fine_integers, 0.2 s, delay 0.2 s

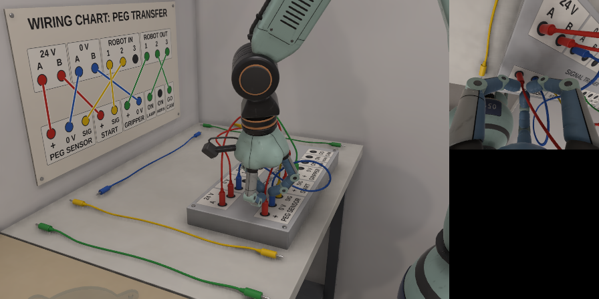R 311 -63 76, -3 -22 -98, -16 -96 22, 11, tips 0 -15 130, 10 7 130, -11 7 130. Base. Camera 139 612 436, 33 -87 -36, -94 -35 -1
31098,-6326,7556,29088,-2460,-235,1099,0,-1502,13039,1040,676,12983,-1086,723,13022,0,0,0

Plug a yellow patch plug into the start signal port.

31058,-6230,17521,29171,-2321,-232,5940,0,-3651,14099,3841,2193,14622,-3845,2204,14570,-1,9,1
